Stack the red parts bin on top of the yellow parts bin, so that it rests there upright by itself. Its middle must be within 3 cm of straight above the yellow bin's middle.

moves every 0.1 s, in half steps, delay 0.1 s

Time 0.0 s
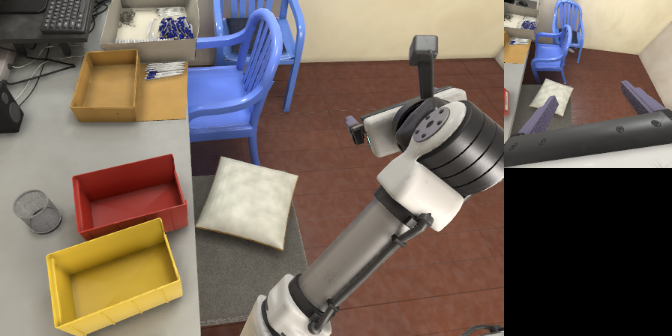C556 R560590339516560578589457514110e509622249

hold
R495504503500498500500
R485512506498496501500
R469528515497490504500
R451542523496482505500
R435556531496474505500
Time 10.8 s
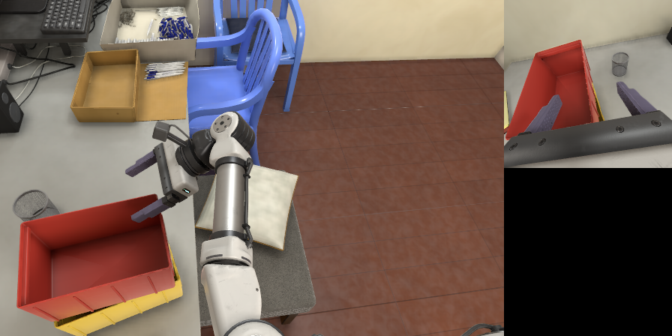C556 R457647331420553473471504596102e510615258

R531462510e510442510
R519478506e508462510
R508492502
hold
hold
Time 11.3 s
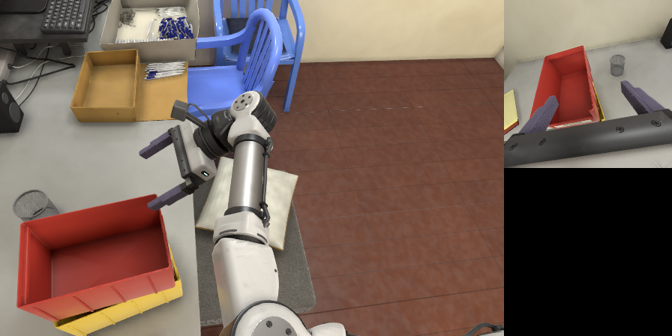C556 R463640333420553473471505595110e511606259

hold
hold
hold
hold
hold
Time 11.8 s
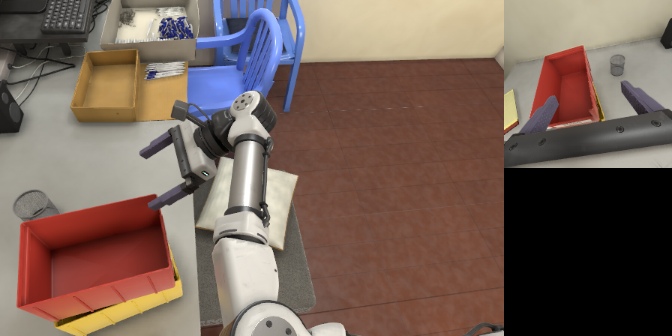C556 R463640333420553473471505595110e511606259

hold
hold
hold
hold
hold
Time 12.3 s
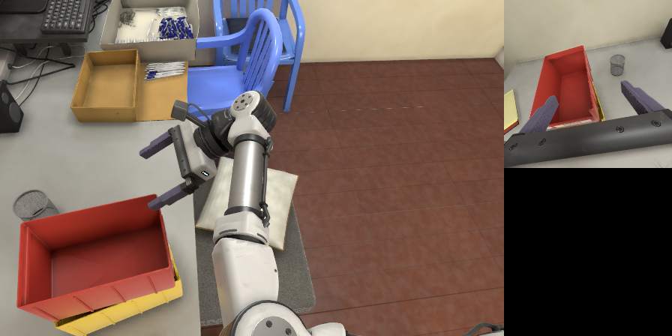C556 R463640333420553473471505595110e511606259

done
